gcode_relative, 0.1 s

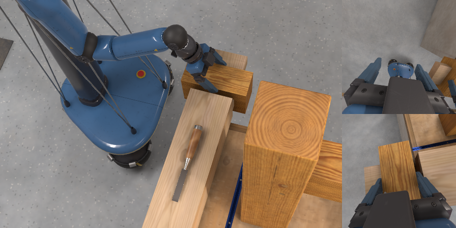R 590 -159 139, 56 -2 -83, -2 -100 2, 90. L 682 217 251, 6 -1 -100, 7 -100 2, 94. Camera 844 -907 1637, -22 35 -91, 95 30 -11

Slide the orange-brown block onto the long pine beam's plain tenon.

T1 G91 G1 X0.0 Y0.2 Z-0.9 A0.6 B0.1 C0.0 S94.0
